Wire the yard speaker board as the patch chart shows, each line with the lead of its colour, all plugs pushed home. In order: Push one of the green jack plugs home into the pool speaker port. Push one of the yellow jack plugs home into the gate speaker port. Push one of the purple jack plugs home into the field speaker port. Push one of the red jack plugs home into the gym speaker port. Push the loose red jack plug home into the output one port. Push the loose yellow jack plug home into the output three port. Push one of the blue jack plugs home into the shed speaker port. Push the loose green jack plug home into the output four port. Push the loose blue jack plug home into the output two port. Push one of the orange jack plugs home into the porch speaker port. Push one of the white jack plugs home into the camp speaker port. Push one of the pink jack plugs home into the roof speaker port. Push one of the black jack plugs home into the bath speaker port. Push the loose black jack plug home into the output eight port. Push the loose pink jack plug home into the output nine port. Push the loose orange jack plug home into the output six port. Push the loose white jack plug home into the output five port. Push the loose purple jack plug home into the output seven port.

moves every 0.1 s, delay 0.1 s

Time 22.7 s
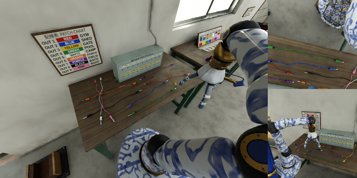C549 R577591326500600499404499471142t500418647i571541647m429541647e547535251

hold
B500498501
B501491504
B502482508
B503474511
B504467515
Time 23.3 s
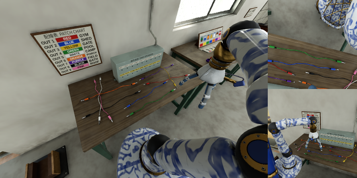C549 R577591326500600499404500471142t500418647i571541647m429541647e547535251

B505460518
B506454520
B507449522
B507446524
B507445525
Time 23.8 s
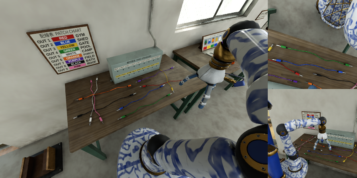C549 R577591326500600499404499471142t500418647i571541647m429541647e547535251

B507445525
B508445524
B507447523
B506451522
B505456520
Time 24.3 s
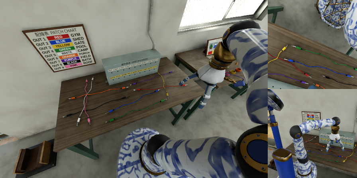C549 R577591326500600499404499471142t500418647i571541647m429541647e544535250

B505462517
B504469513
B503476510
B502485507
hold
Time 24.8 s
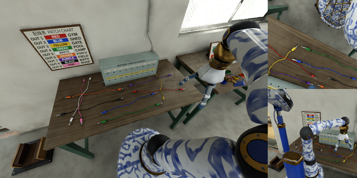C549 R577591326500600499404499471142t500418647i571541647m429541647e546535251

hold
hold
hold
hold
hold
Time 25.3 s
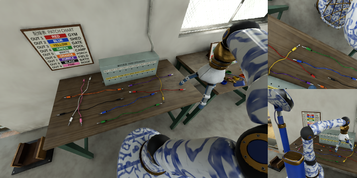C549 R577591326500600499404499471142t500418647i571541647m429541647e547535251

hold
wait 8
R498504503501506501500t500502500i498499500m502499500
R495509507502513501500t500508500i493496500m507496500
R492515512502521501500t500512500i490494500m510494500
R490520515503527502500t500511500i491495500m509495500
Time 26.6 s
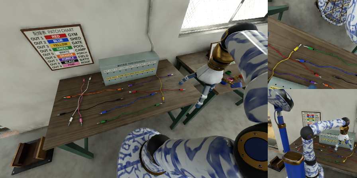C549 R576593328499600501402499480142t500421647i568539647m432539647e546534252

R490522516504530502500t500508500i491495500m509495500
R489522516504531502500t500506500i491495500m509495500
R489521515504531502500t500505500i491495500m509495500
R489522515504531501500t500505500i491495500m509495500
R489522514504531501500t500507500i491495500m509495500
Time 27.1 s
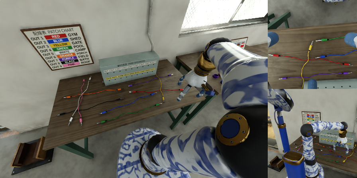C549 R570606337498600508409495541107t500436647i552530647m448530647e540532258

R490522514504531501500t500507500i491494500m509495500
R490522513504531501500t500508500i491494500m510494500
R490522512504531502500t500508500i490494497m510494497
R490521511505530502500t500508500i490494493m510494493
R491521510504529501500t500508500i489494489m510494489
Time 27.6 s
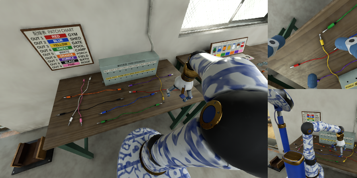C549 R565619344503599514447490584078t500447647i539522646m462522646e536531263

R491521510504529501500t500508498i489494488m510494488
R491522510504529502500t500511493i490495492m510494492
R491521508505529502500t500512490i491495496m509495496
R492521507505529502500t500513488i492495499m509495499
R492521507505528502500t500511491i495497499m505497499
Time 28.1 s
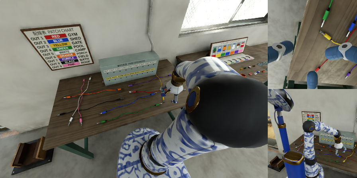C549 R560631349511598518500482598044t500463639i523513633m477513633e533531270

R492521506505528501500t500509495i495497499m505497499
R492521505506528501500t500506499i496497500m504497500
R493520504507528501500t500505500i496498500m504498500
R493520504506527501500t500505500
R493520504506527500500t500507500
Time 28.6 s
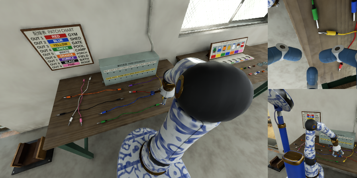C549 R557642352518596519545474585027t500475633i517509633m483509633e531531277

R493521504507527499500
R493522503506527499500t500501499i498499499m502499499
R493526503505525498500t500503497i493496496m507496496
R494530504505522498500t500501500i501500500m499500500
R496529503503514499500i502501501m498501501e480511533
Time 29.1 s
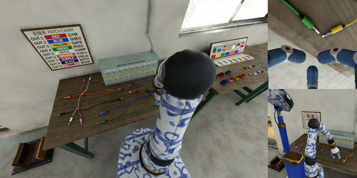C549 R553656354532593517581464547016t500481631i512507631m488507631e525534295

R498524500501506500500
R499513500501502500500
hold
R501500499
hold
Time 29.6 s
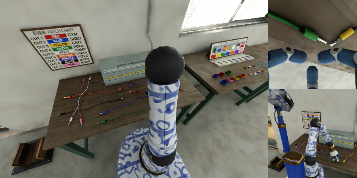C549 R552664354534593516584462538020t500482633i515509632m485509632e520537302

R500500500t500506504
Rt500511504
Rt500517496
Rt500521487
Rt500521486
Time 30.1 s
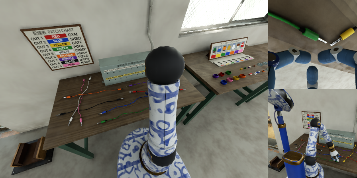C549 R552664354534593516584463538011t500495633i516509632m484509632e520537302

Rt500519484
Rt500517482
Rt500515482
Rt500511485
hold
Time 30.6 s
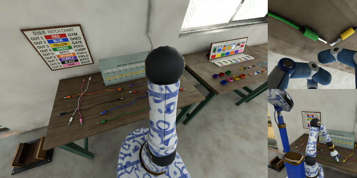C549 R552664354534593516584463538024t500524607i516509632m484509632e520537302

Rt500503496
hold
Rt500501501
R499500500
R494505502
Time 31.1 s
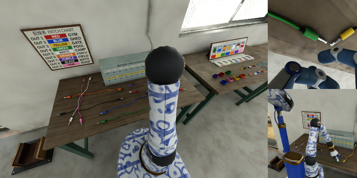C549 R552664354534593516584463538027t500528602i516509632m484509632e520537302

R489510505500501500500t500500498
R484513506500502501500t500499498
R483514506
R487515505499501501500
R492515503
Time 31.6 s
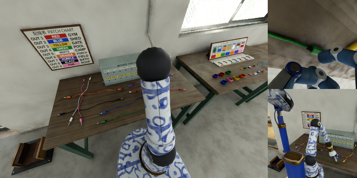C549 R545672357534593514586463537026t500528600i516509632m484509632e514542309

R496514502t500500501
R498511500t500501501
R500506500t500501502
R501502500
hold
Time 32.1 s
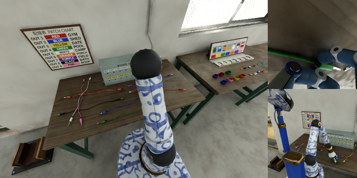C549 R544676357533593514586464536027t500528602i516509632m484509632e511545314

Rt500500498
Rt500499498i492496502m508496502
Ri491495499m509495499
Ri489494496m511494496
Ri488493492m512493492
Rt500500501i487493489m513493489
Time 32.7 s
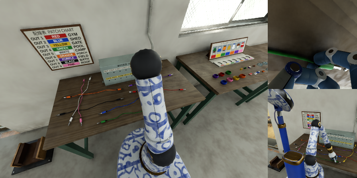C549 R544676357533593514586464536016t500528600i509505633m491505633e511545314

Ri487495489m513495489
Rt500501501m512498490
Rt500501501i488499492m512500492
hold
Rt500500499
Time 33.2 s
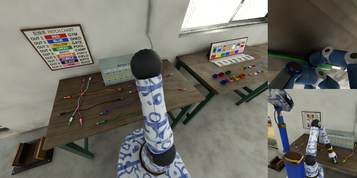C549 R544676357533593514586464536014t500529601i508500630m492500630e511545314

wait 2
R500490500
R500479500
R498471501500499500500
R494469503500497501500
R482474511499489502500
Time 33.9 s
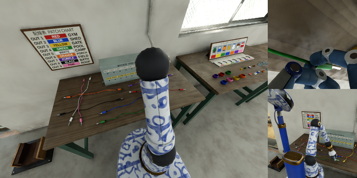C549 R543667358533593514585464538014t500528601i508500630m492500630e517538304

R468481519498481503500
R460488524498476504500
R457492525498474504500
R455495525497473503500
R454496525497473503500
